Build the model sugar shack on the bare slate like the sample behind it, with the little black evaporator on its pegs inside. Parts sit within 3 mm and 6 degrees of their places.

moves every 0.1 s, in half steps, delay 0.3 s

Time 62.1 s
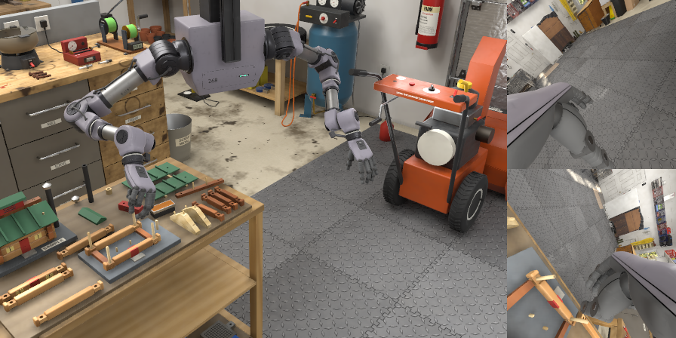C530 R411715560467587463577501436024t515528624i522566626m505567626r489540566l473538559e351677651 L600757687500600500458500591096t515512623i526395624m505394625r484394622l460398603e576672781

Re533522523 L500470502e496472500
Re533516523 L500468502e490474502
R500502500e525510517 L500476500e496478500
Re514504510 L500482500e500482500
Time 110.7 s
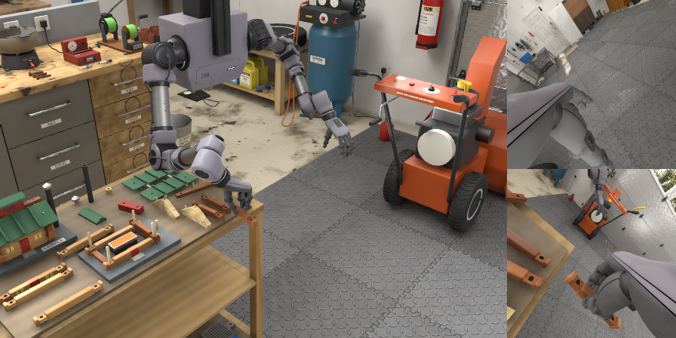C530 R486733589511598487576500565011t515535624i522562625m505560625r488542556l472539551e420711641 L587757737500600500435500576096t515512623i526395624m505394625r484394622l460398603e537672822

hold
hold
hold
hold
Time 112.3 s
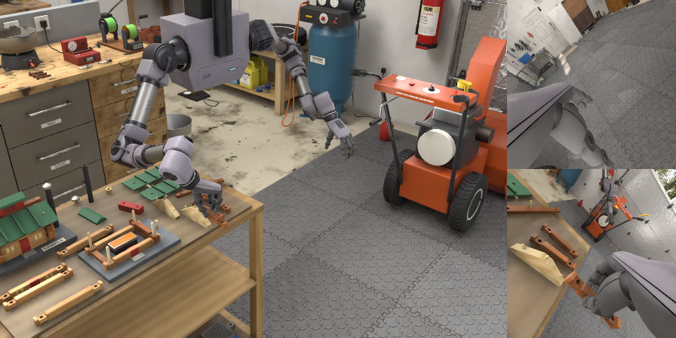C530 R459729581511598486571502571011t515535624i522562625m505560625r488542556l472539551e392701629 L588757735500600500436500576096t515512623i526395624m505394625r484394622l460398603e540671819

R397480461500494500500
R399480461500494500500
R403482463500494502500
R403484461498494502500
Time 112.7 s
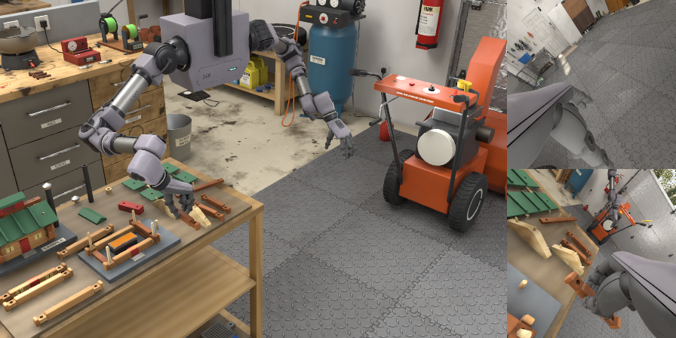C530 R438725574511598487567502574011t515535624i522562625m505560625r488542556l472539551e371681623 L588757735500600500436500576096t515512623i526395624m505394625r484394622l460398603e540671819

R403488461498494502500
R401490461500494502500
R401492461
R401496459500496500500
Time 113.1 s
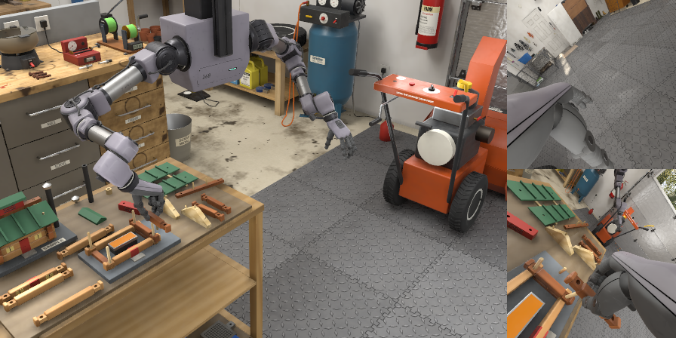C530 R417721565511598486564503577011t515535624i522562625m505560625r488542556l472539551e360662620 L588757735500600500436500576096t515512623i526395624m505394625r484394622l460398603e540672819

R405500461
R415506467500496502500
R429512472
R443516478
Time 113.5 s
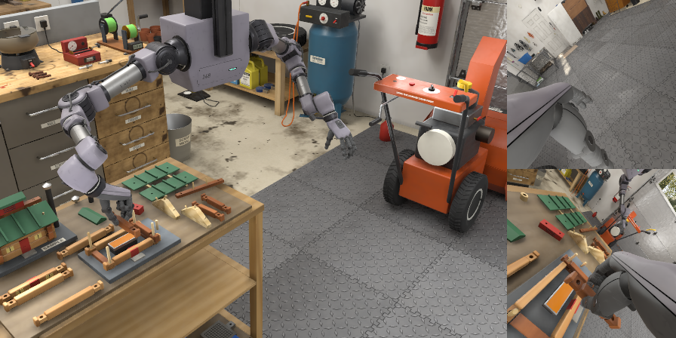C530 R396720557512598487561503579011t515535624i522562625m505560625r488542556l472539551e360657619 L588757735500600500436500576096t515512623i526395624m505394625r484394622l460398603e540672819

R462520485
R476522491
R490516494
R498508498
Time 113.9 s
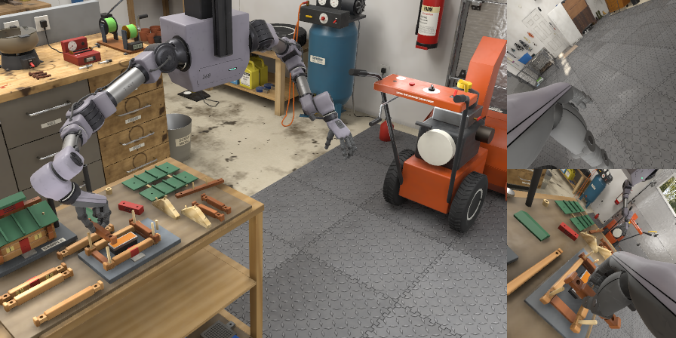C530 R382721552512598487560503580011t515535624i522562625m505560625r488542556l472539551e366663615 L588757735500600500436500576096t515512623i526395624m505394625r484394622l460398603e540672819

hold
hold
hold
R502498498
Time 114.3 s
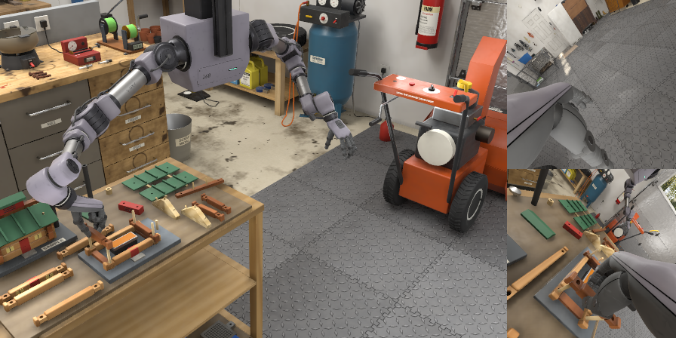C530 R379725551512598487560503580011t515535624i522562625m505560625r488542556l472539551e370666613 L588757735500600500436500576096t515512623i526395624m505394625r484394622l460398603e540672819

Re498502502 L500506500e500506500
R500498500e490504502 L500516500e500516500
Re486508502 L500526500e500524500
Re486510502 L500528500e502528500
R500500500e488512502 L500526500e502526500
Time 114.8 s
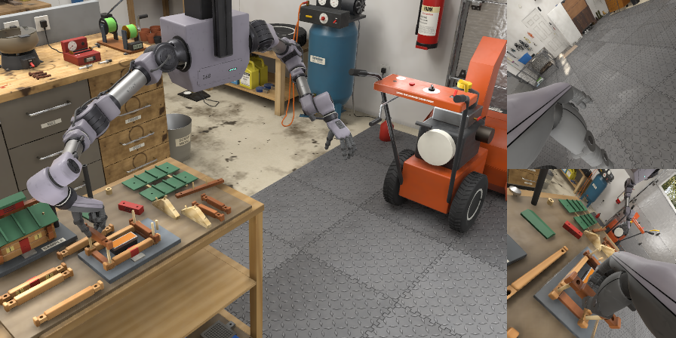C530 R379725550511598487560504580011t515535624i522562625m505560625r488542556l472539551e370666613 L588758735500600500436500576096t515512623i526395624m505394625r484394622l460398603e540672819

Re492508500 L500520500e502520500
L500512500e500512500
Le500504500
hold
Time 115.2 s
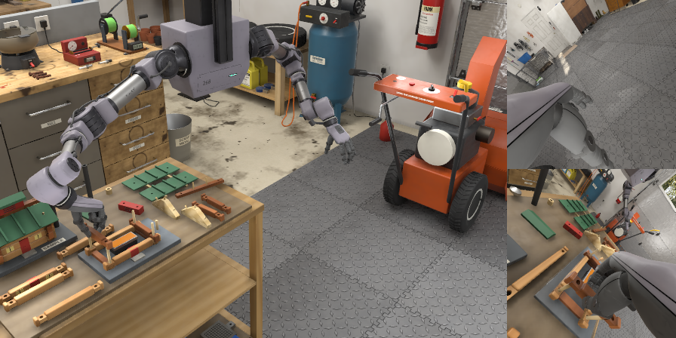C530 R379725551511599487560504580011t515535624i522562625m505560625r488542556l472539551e367668614 L588763735500600500436500576096t515512623i526395624m505394625r484394622l460398603e540678819

hold
R500504500502502496500
R500506500504504494500
R500506502506504494500
R500506502
